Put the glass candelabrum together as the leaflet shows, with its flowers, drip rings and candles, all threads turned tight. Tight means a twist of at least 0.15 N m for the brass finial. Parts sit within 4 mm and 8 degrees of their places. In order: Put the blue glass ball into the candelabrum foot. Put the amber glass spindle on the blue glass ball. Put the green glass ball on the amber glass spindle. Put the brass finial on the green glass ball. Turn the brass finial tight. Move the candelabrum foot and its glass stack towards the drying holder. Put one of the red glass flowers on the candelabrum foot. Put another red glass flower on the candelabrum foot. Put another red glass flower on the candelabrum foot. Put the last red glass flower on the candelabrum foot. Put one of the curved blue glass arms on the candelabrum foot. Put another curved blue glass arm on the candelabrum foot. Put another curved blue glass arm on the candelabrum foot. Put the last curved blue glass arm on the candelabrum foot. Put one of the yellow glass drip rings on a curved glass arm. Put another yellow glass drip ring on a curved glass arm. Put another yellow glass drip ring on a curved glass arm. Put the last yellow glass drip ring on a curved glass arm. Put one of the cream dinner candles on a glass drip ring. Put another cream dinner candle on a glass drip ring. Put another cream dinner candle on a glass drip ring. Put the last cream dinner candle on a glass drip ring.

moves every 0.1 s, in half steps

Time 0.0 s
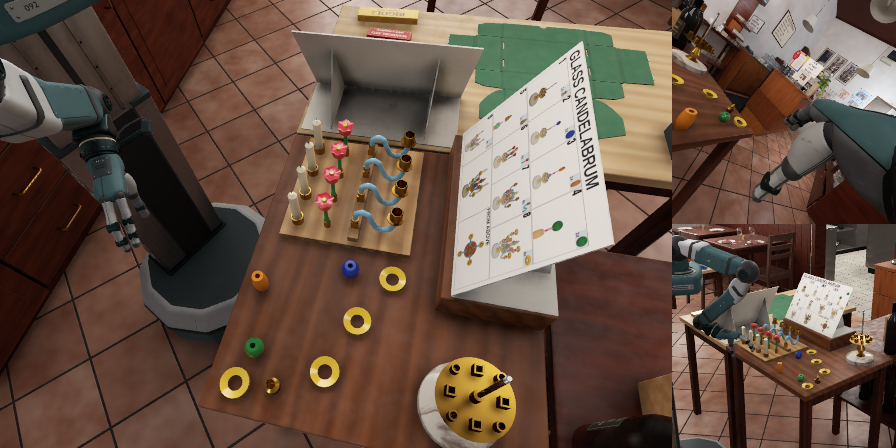C558 R400660347519588456525453415096t515488623i521606624m504606625e400564334

Rt500501500i500499500m500499500
R516506500501494498500t500512501i500488501m500488500
R543514499505488497500t500512501i500486501
R571522496511482493500t500514501i500487500m500488500
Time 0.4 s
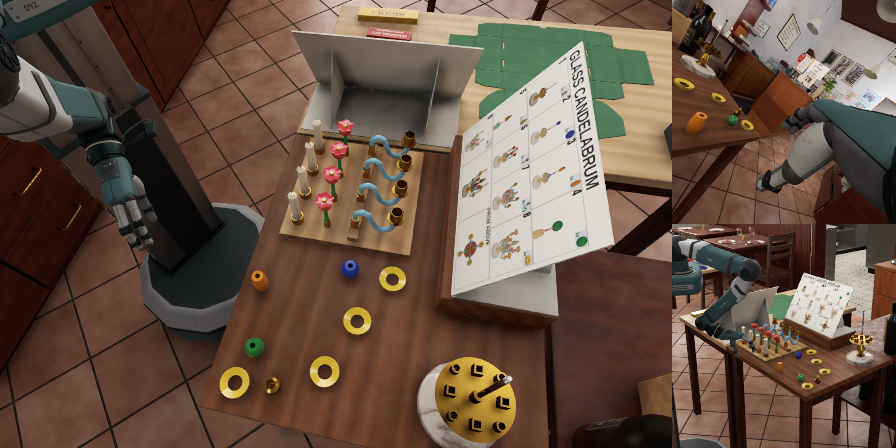C558 R406662347523589460529454416080t515499624i521593625m504595625e404563335

R592526493518478491500t500512500i500488500m500488500
R603526492522480489500t500511500i500495500m500488500
R604524493525484489500t500505500i500495500m500495500
R604524493526488490500t500499500i500499500
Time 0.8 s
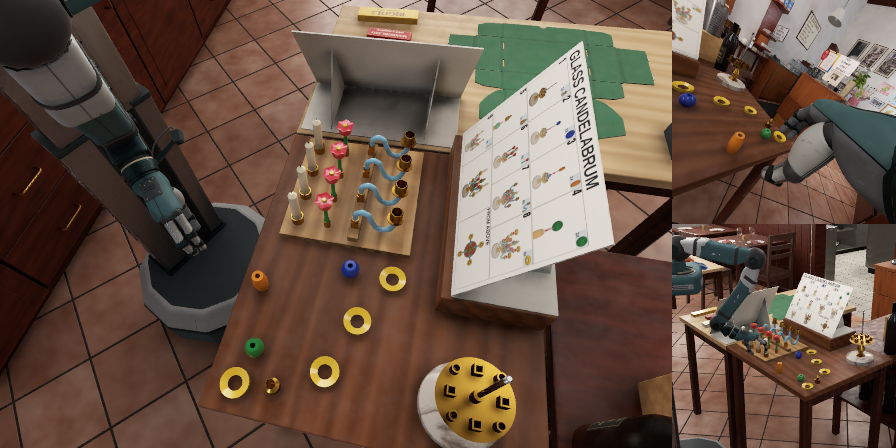C558 R428668346534591478538466414059t515510625i521584625m504584625e420555343

R607524493529490493500t500507500i500494500m500498500
R609522491529494493500t500499500i500499500m500499500
R609522491528496495500t500509499i500494499m500496499
R609522491528498497500t500501500i500499500m500499500
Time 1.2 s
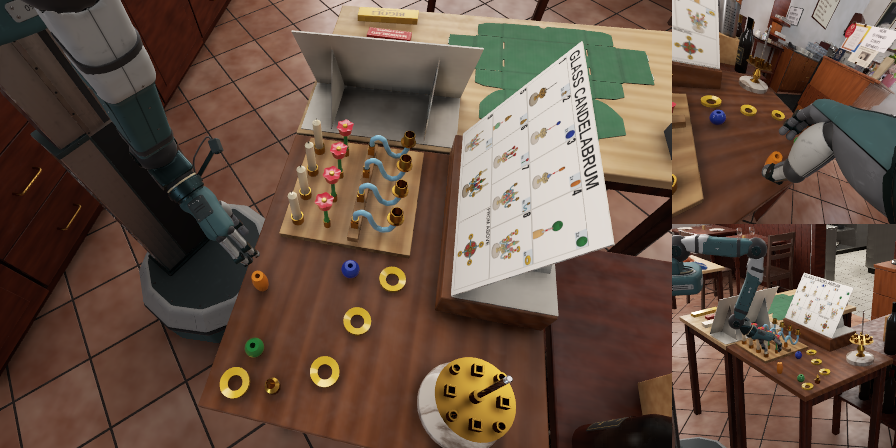C558 R451674344539592499540483410051t515515624i521579625m504582625e432547351

R606522491527500499500t500508500i500496500m500497500
R606522491523500501500t500497500i500503500m500500501
R606522491520498501500
R606524491513496500500i500503500m500501500
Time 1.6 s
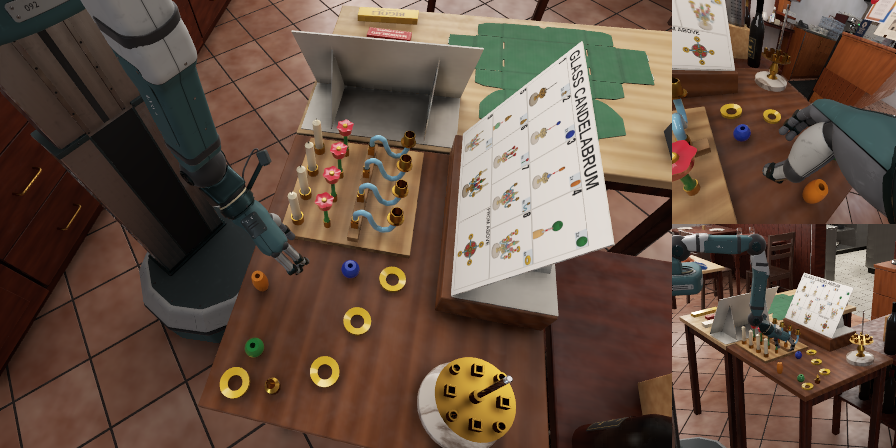C558 R475679343539591515540497409053t515514624i521581625m504581626e439545359

R606526491508494499500
R599526493504492501500
R586524493502492501500
R563522495500492500500
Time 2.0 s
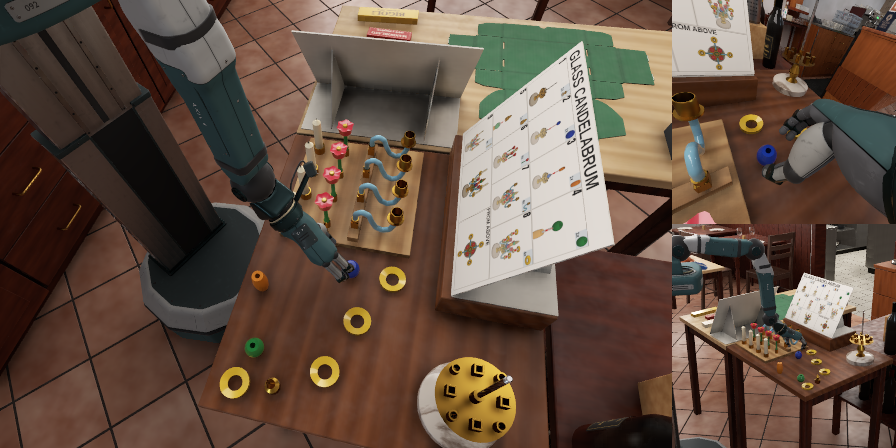C558 R495685342537591520546501411054t515512624i521582625m504582625e443551365

R539520496
R518514497498498499500
hold
hold
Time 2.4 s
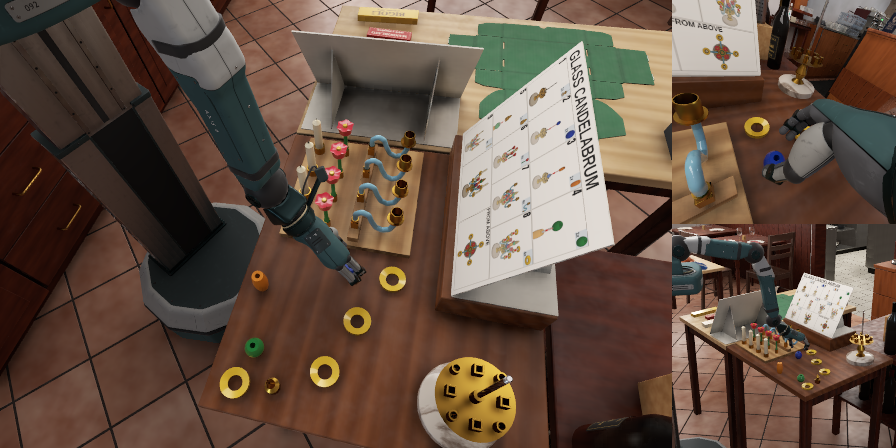C558 R499687342537591520547500412054t515512624i521582625m504582625e444556367

hold
R500500500
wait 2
R500504500
R498518499
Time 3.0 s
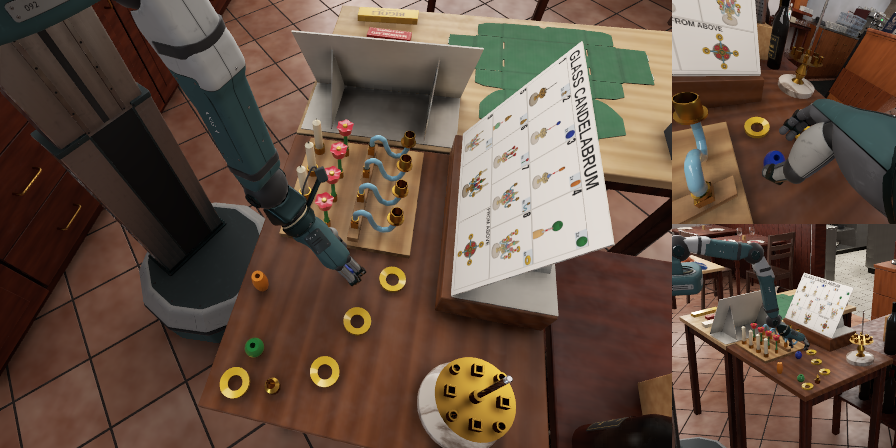C558 R499688341537591520547500412054t515512624i521582625m504582625e444556367

R498534499
R500542497
R498542499
R498534499
